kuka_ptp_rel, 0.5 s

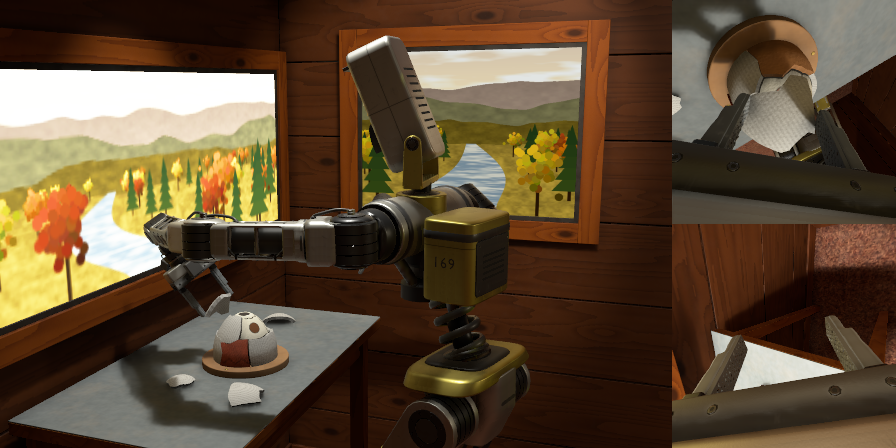R joints 38 67 -35 105 -122 68 -89, 521 -379 127, 57 1 -82, -73 -46 -51, 83. L joints 88 26 -94 52 -57 101 5, 498 159 139, -46 -34 -82, -25 -84 49, 69. Torso joints 355. Base. Camera -762 1296 631, 61 -77 -18, -79 -62 -1

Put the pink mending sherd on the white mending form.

R: PTP_REL {A1 0.01, A2 0.00, A3 0.00, A4 0.05, A5 -0.03, A6 0.04, A7 0.04}
L: PTP_REL {A1 -2.78, A2 -1.61, A3 1.51, A4 -2.07, A5 0.20, A6 -1.40, A7 -8.60}
L: GRIP(58.9)
